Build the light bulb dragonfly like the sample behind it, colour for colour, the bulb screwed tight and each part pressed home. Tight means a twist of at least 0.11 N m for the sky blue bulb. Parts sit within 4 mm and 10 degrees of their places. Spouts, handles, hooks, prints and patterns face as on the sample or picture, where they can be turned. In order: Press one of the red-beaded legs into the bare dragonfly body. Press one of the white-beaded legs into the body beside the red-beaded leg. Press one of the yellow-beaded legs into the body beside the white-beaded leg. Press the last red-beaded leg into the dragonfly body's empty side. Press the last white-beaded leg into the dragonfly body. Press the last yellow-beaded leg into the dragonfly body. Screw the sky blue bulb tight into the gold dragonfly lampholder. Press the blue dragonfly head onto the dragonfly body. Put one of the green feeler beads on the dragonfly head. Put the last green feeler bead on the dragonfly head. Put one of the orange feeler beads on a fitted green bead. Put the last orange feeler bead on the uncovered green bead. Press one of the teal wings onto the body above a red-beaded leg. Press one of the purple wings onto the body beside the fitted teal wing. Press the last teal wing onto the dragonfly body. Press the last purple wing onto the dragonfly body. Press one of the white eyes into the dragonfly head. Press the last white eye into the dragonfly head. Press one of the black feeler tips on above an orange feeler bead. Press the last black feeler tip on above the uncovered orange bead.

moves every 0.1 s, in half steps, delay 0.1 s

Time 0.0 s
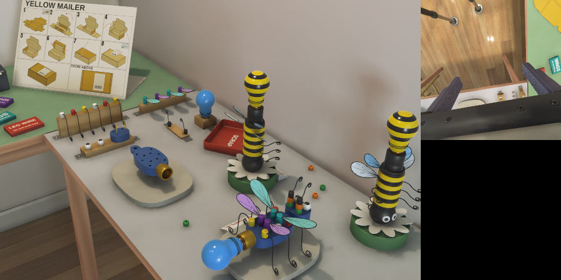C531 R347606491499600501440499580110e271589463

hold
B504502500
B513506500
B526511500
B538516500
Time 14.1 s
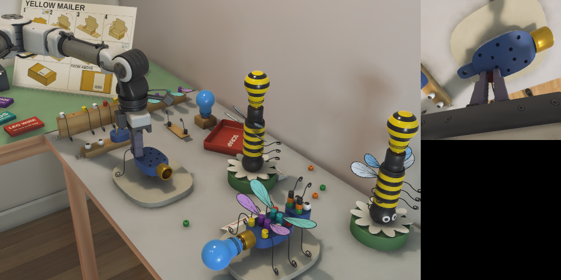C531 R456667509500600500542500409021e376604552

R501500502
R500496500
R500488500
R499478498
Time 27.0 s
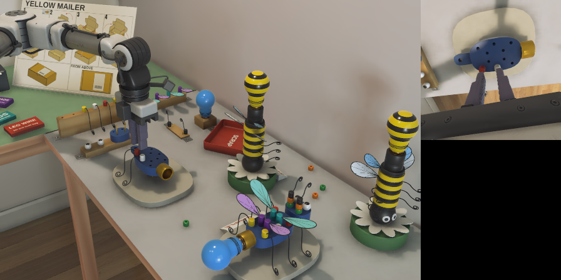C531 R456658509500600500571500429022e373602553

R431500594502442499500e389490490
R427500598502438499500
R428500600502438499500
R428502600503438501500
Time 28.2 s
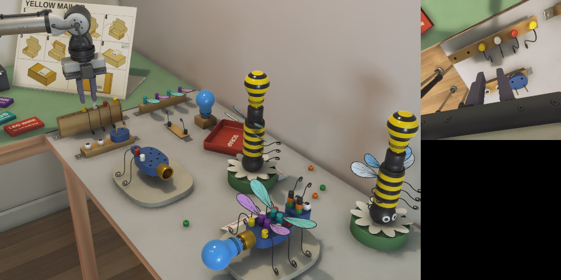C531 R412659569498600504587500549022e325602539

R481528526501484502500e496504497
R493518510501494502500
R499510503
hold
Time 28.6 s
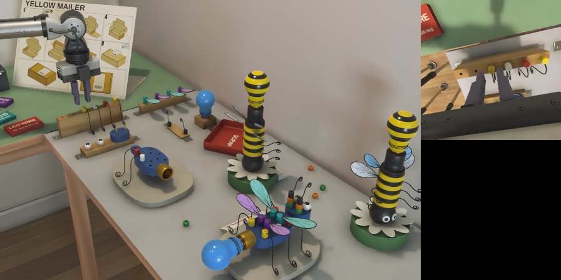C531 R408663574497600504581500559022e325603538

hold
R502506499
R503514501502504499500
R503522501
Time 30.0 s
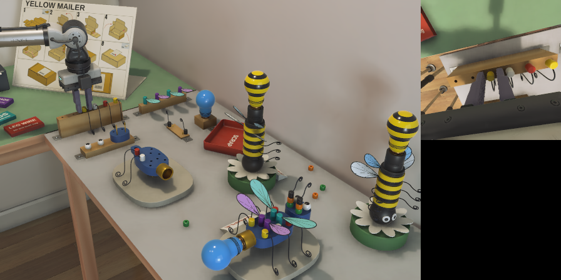C531 R408669574497600505582500557019e325607538

hold
hold
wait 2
R500492500
R501478497
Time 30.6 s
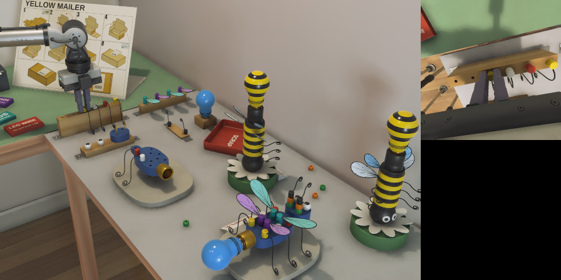C531 R408669574497600505582500557011e325606538

R508452489500504500500
R519430475498512501500e505462506
R537416452498524501500e515454513
R553414429497534499500
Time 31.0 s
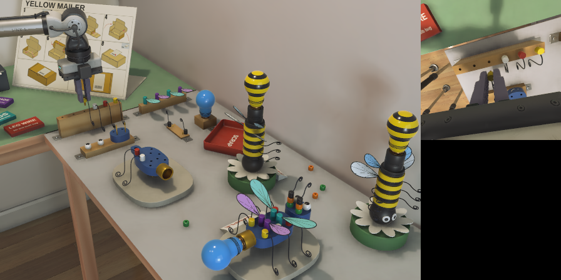C531 R412656569497600505587500550011e326600539

R567426411497542499500e539464522
R573444402497546499500e549470525
R577468400497550499500e560484529
R575488401497550499500e569494530
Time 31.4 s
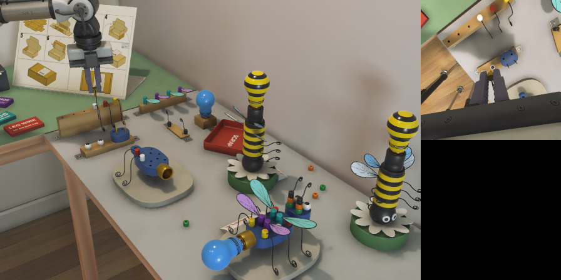C531 R427644549499600504598500520011e336593545

R575498401497550499500e578498530
R573500402497550499500e586502528
R573500402497550499500e598500525
R573502402497548499500e601500521
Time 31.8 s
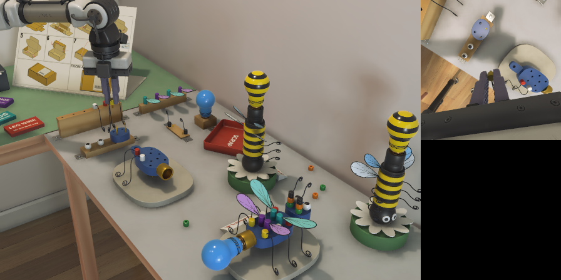C531 R442643528500600503599500483011e354593550

R575504401496548502500e610496517
R575508401496550502500
R572528404498548501500
R565550412497542499500
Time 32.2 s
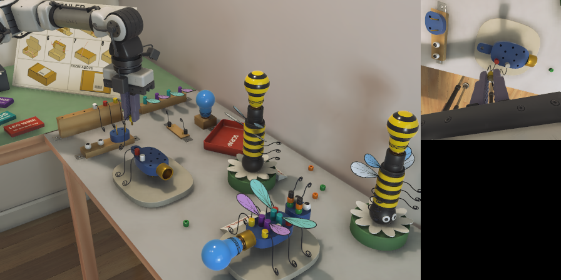C531 R457646507499600501586501450011e379594552

R550568432497532499500e581534493
R534574455499522498500
R518558476499512498500
R505536491
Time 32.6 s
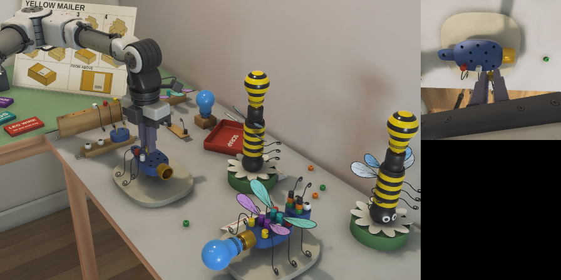C531 R465660497500600500576500435011e392601551

hold
hold
R500500500
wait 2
R501502502500502500500
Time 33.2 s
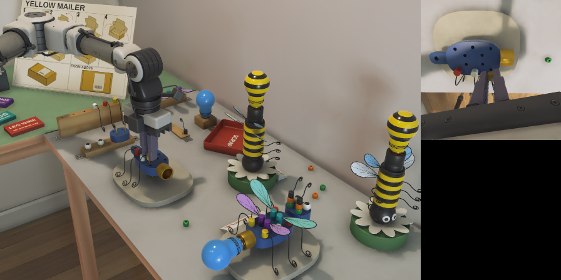C531 R465662496500600500576500435011e392602551

R503504501
R502508499
R500512500
R500512500
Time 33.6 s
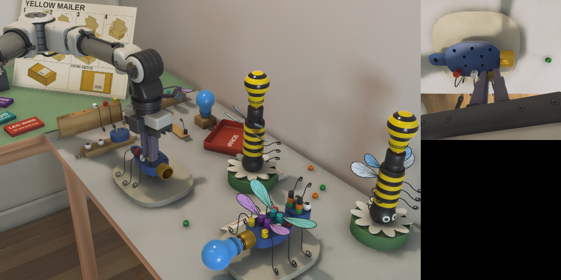C531 R466663496500600500575500434011e392603551

R500512500
R500512500
R500512500
R500512500
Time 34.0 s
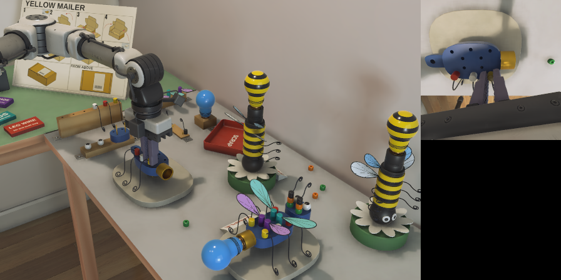C531 R465665497500600500575500434011e392605551

R500512500
R500514500
R500518500
R500524500501500502500e503500501
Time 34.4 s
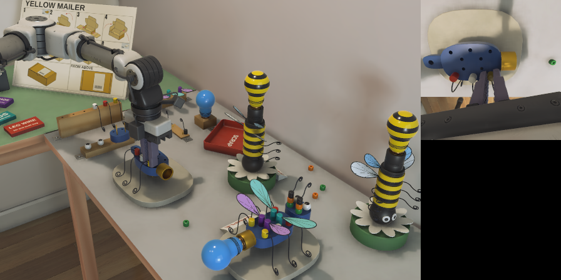C531 R465666496501600500575499434011e392605551

R500528500e503502501
R500534500e504512498
R503502501
hold
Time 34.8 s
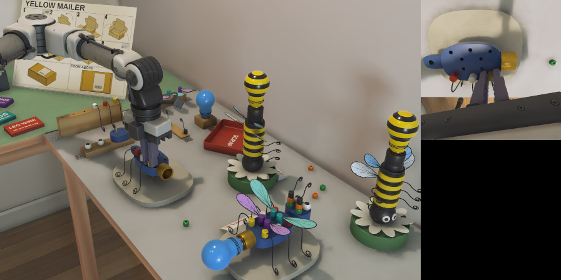C531 R465667496500600501575500434011e392604551

hold
R500500500
hold
hold
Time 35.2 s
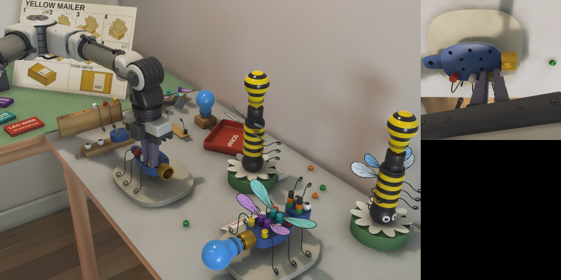C531 R466667497500600500575500434011e392604551

R500500500500500500510
R500500500500500500507
hold
hold
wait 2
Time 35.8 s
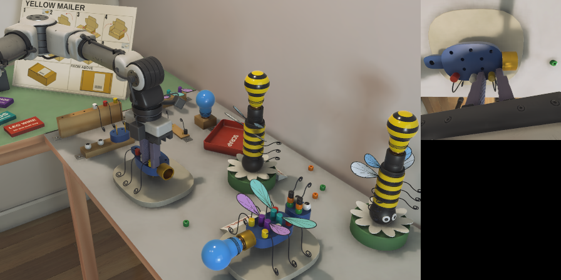C531 R466666497500600500575500434018e392604551

R498494501
R498482501
R493468512500494500504
R484456532500486500500
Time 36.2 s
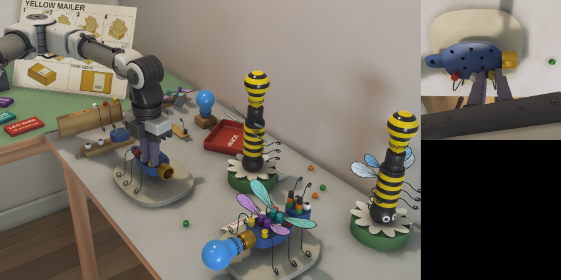C531 R465664497500600500576500435018e391603551

R471458560500474500500
R458476586502462499500e412484510
R448492602502454499500e399490505
R443498610502450499500e392498500
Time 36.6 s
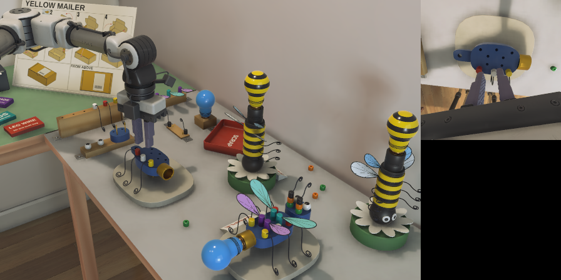C531 R458657511500600501588500452022e375599553

R441500614502450499500e400496494
R441502616503450501500
R441502616503448501500
R443500615503448501500
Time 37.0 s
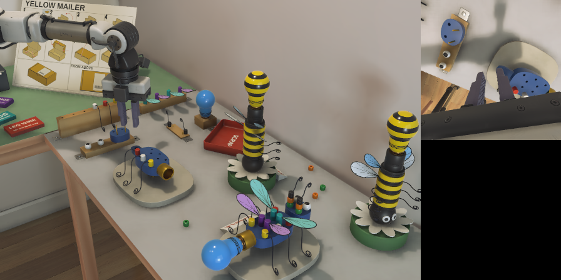C531 R446657535500600502599500487022e355600551

R441500614503450501500e435494484
R441500614503450501500e447490485
R441500614503450501500e456494485
R442502613503450501500e468498488
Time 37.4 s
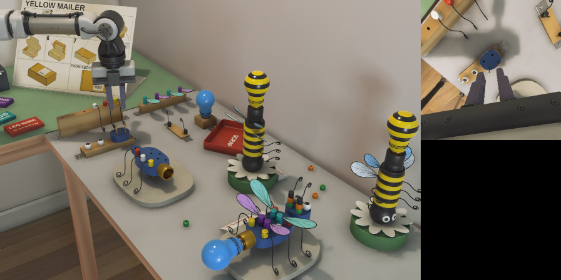C531 R434657559499600503597500524022e343599547

R445508605503452501500e479500492
R453518593503458501500
R465526567503470501500
R479530541501482502500
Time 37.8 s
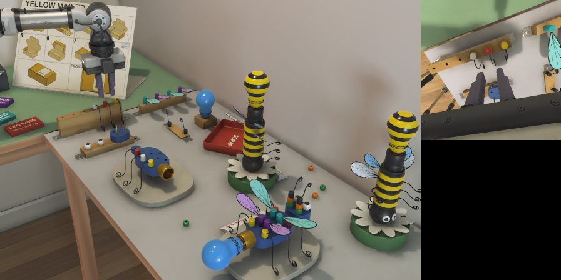C531 R424660580497600504584500554022e340600546

R491522518
R498510505
R500502500502500499500
hold
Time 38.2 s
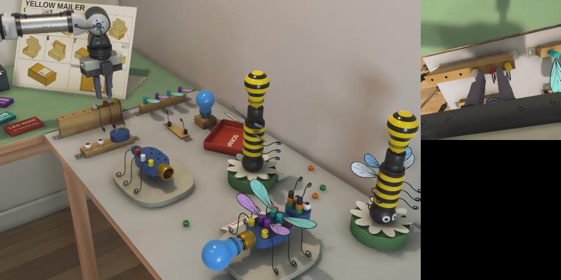C531 R422663584497600504581500558022e340602546

hold
R503508501500502500500
R503516501
R502524499500502500500
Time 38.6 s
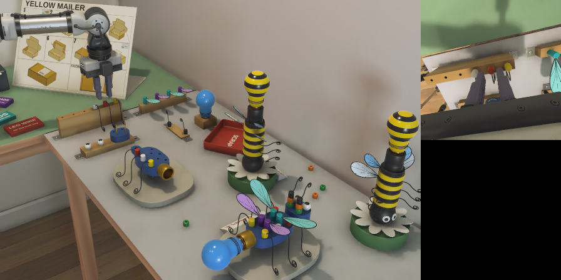C531 R422664584497600504581500558022e340603546

R500526500
R498522501
R499514503
R500508500
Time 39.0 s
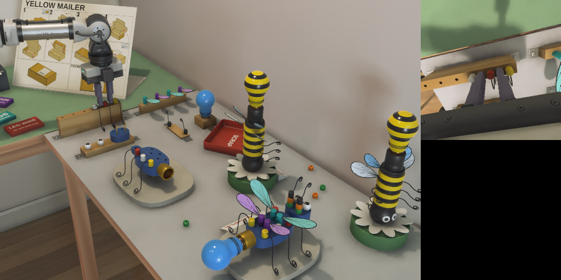C531 R422669584497600504582500557022e340605546

hold
hold
R500500500500500500478
hold
hold
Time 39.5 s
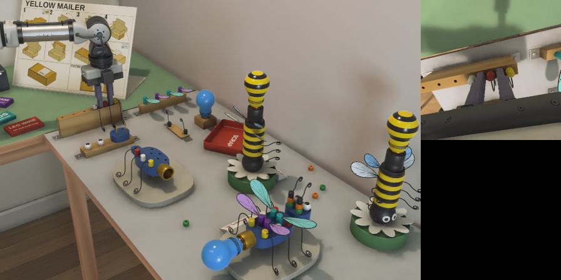C531 R422670584497600504582500557022e340606546

hold
hold
hold
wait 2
R500488500e504486503
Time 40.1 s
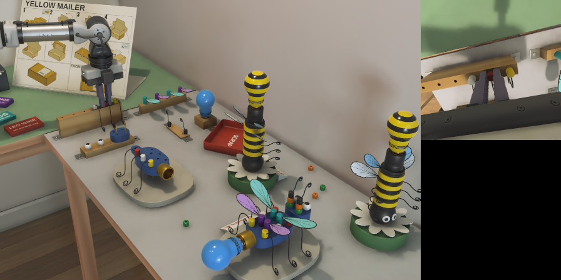C531 R422670584497600504582500558011e340606546

R503472496500498500500
R510446484500490500500
R521430468500478500500
R536442441498458501500e517472508
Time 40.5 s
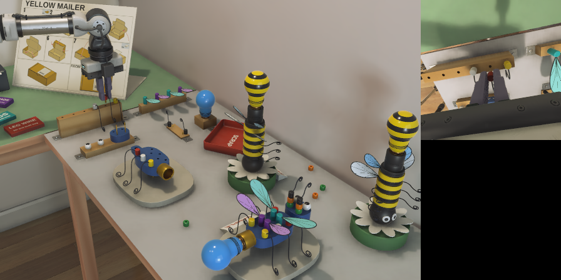C531 R424660581497600504577500564011e340600546

R552466418497438499500e527486511
R563488402497426499500e537498514
R566498396497420499500e545502516
R567500394497418499500e551502516
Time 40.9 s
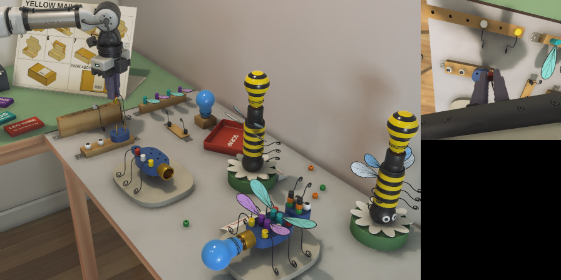C531 R436656561497600502537500593011e348599549

R565500394497416499500e553502515
R565500394499416498500
R567500394499416498500
R567500394499416498500e576506511
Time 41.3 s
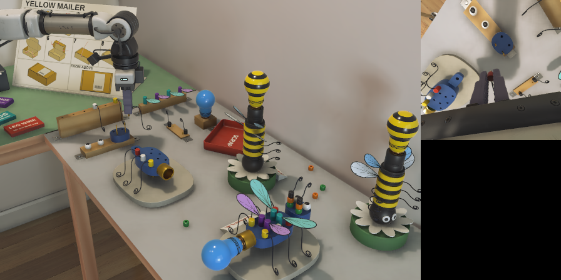C531 R450656539498600500478500598011e361599552

R566502396499418498500e583500508
R560510406500426500500e581502504
R549520422500436500500e573508501
R534528449499456498500
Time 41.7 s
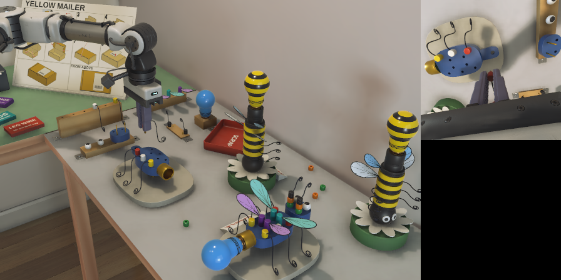C531 R462658519499600500432500573011e377600553

R518528472499476498500
R507516490
R501508497
hold
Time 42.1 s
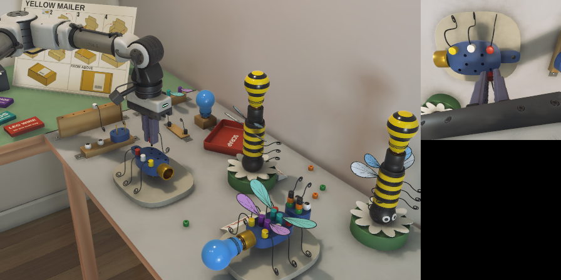C531 R464662515500600499425501566011e381602552

hold
hold
R500502500503498501500
R500506500
R499508498
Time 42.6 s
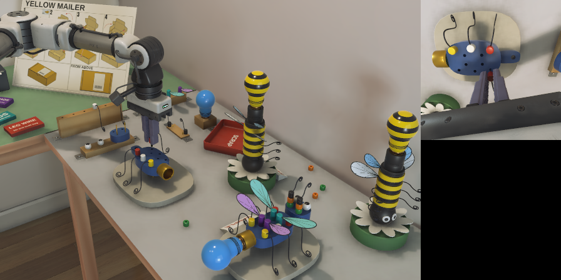C531 R464662515500600500424500565011e381602552

R500510500
R500512500
R500512500
R500512500
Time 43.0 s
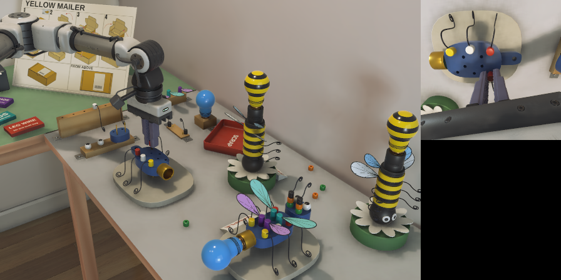C531 R464664515500600500424500565011e381604552

R500512500
R500512500
R500512500
R500512500
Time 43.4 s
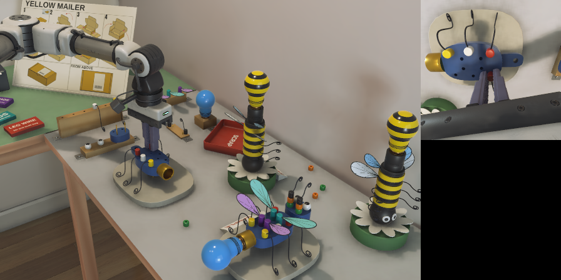C531 R464666515500600501424500565011e381605552

R500516500
R500520500
R500526500
R500530500
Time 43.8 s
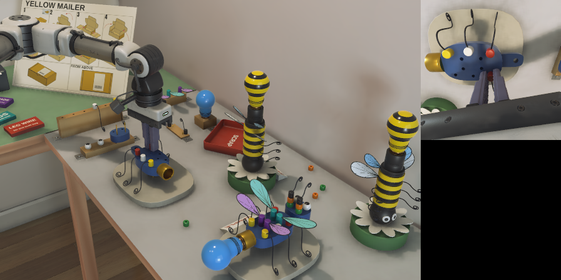C531 R464667515500600501424500565011e381605552

R500536500
R503504501500500500500
R501500502498500501500
hold
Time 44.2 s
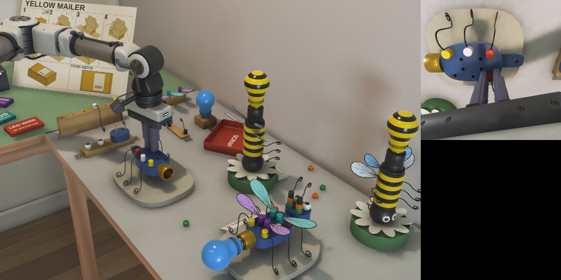C531 R464667515500600501424500565011e381606552

R500500500
hold
hold
R497498499
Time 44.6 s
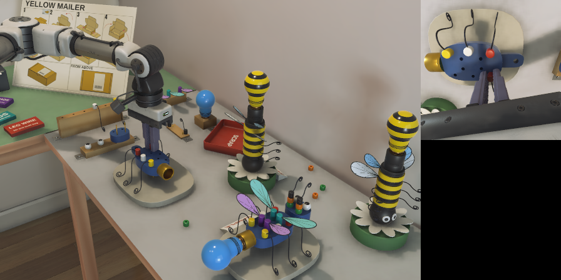C531 R464667515500600500424500565011e381606552

hold
R500502500
R500504500
R500504500
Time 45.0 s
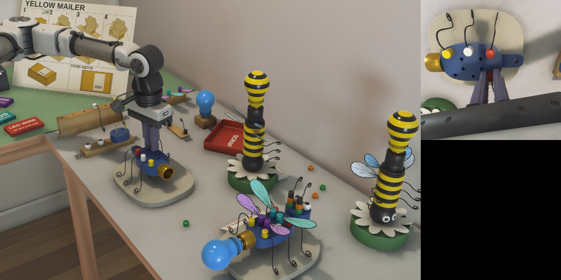C531 R464667515500600500424500565011e381606552

hold
hold
R498502501498500501510
R500502500500500500507
hold
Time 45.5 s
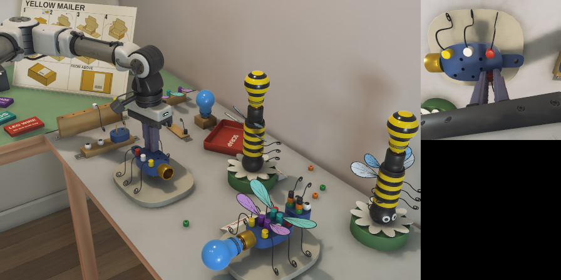C531 R464667515500600500424500565011e381606552

hold
hold
R500494500
R500486500
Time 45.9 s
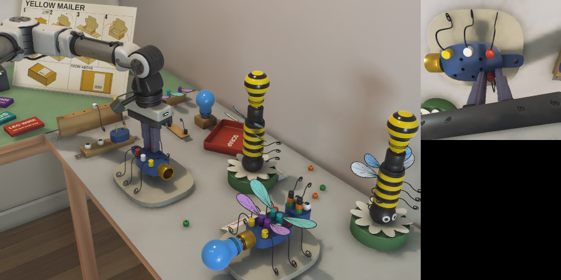C531 R464667515500600500424500565018e381606552

R500480500
R500478500
R500486500
hold
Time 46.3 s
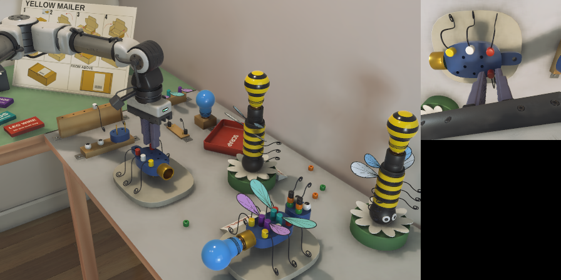C531 R464663515500600500424500565018e381604552

hold
R500500500500500500490
hold
hold
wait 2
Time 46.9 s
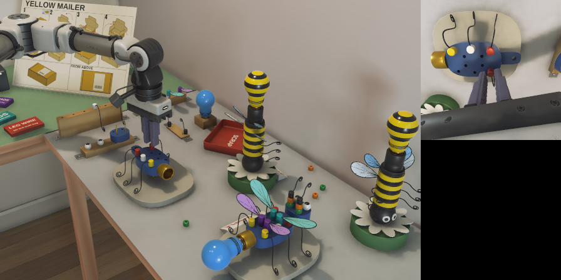C531 R464663515500600500424500565005e381604552

hold
R500504500
R500510500
R500516500
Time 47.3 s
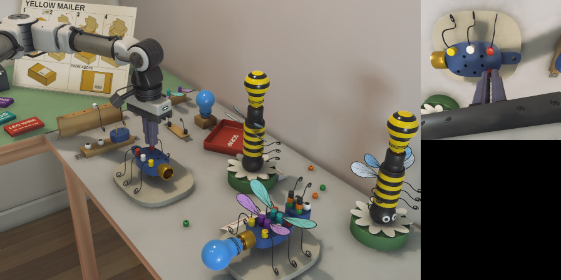C531 R464663515500600501424500565005e381604552

R500520500
R500526500
R500532500e502508499
R500534500
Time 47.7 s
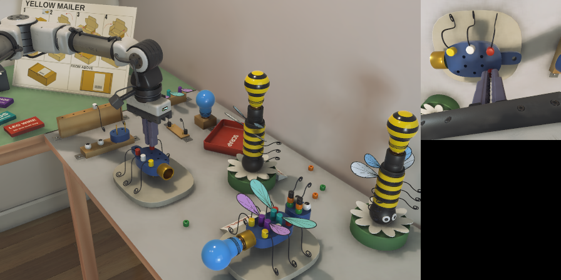C531 R464663515501600501424500565005e381604552

hold
R500530500
R500520500
R500510500
